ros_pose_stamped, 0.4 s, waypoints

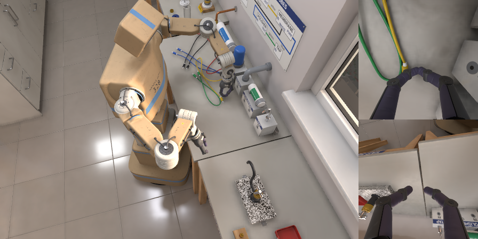R 387 -275 128, 38 1 -92, -24 97 -9, 23, tips 0 -20 146, 0 20 147. L 467 161 26, 5 -5 -100, 84 54 1, 0, tips 0 6 145, 0 -4 146. Base. Camera 415 -836 1328, -14 51 -85, 98 17 -6
right_pose: {position: {x: 0.3866, y: -0.2754, z: 0.1280}, orientation: {x: -0.128, y: 0.973, z: -0.020, w: 0.193}}
right_gripper: {position: 0.0234}
right_thumb: {thumb_x: 0.0000, thumb_y: -0.0203, thumb_z: 0.1462}
right_index: {index_x: 0.0000, index_y: 0.0197, index_z: 0.1468}
left_pose: {position: {x: 0.4674, y: 0.1610, z: 0.0260}, orientation: {x: 0.478, y: 0.877, z: -0.012, w: 0.034}}
left_gripper: {position: 0.0000}
left_thumb: {thumb_x: 0.0000, thumb_y: 0.0060, thumb_z: 0.1445}
left_index: {index_x: 0.0000, index_y: -0.0037, index_z: 0.1455}
base: {forward: 0.0000, left: 0.0000, turn_left: 0.000}

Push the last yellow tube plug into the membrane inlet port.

right_pose: {position: {x: 0.3863, y: -0.2747, z: 0.1283}, orientation: {x: -0.125, y: 0.972, z: -0.025, w: 0.195}}
right_gripper: {position: 0.0241}
right_index: {index_x: 0.0000, index_y: 0.0200, index_z: 0.1469}
left_pose: {position: {x: 0.4479, y: 0.1516, z: 0.0446}, orientation: {x: 0.501, y: 0.865, z: -0.013, w: 0.034}}
left_gripper: {position: 0.0232}
left_thumb: {thumb_x: 0.0000, thumb_y: 0.0198, thumb_z: 0.1455}
left_index: {index_x: 0.0000, index_y: -0.0196, index_z: 0.1463}
base: {forward: 0.0002, left: -0.0002, turn_left: 0.000}
